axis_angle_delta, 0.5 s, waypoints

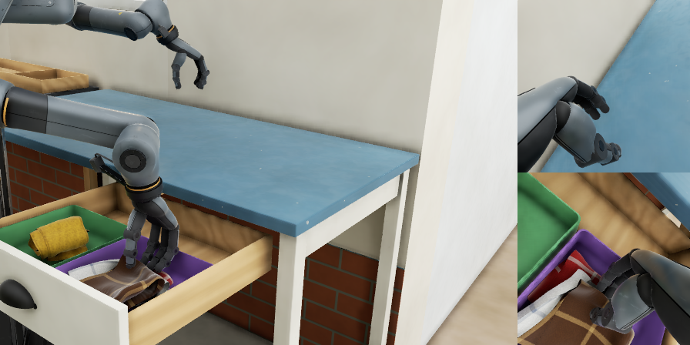R 229 -406 717, -32 -25 -92, 71 57 -40, 25, tips 17 26 124, 25 68 125, 6 68 125, -14 68 121. L 424 255 931, -2 0 -100, -98 -18 1, 49, tips 17 -14 123, 27 -80 124, 6 -80 124, -16 -80 121. Base. Camera 170 -1361 1213, 27 91 -32, 96 -27 4

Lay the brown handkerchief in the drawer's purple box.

right position: 0.4 0.3 6.2; rotation: 0.44 -0.75 -0.50 10.3; gripper: 5.9; thumb: 0.0 -2.0 0.0; index: 0.2 1.9 0.0; middle: 0.0 1.8 0.0; ring: -0.1 1.8 0.0
left position: 0.0 0.0 0.0; gripper: 8.2; thumb: 0.0 1.9 0.0; index: 0.2 -1.8 0.0; middle: 0.0 -1.9 0.0; ring: -0.1 -1.7 0.0
base: 0.0 0.0 0.0
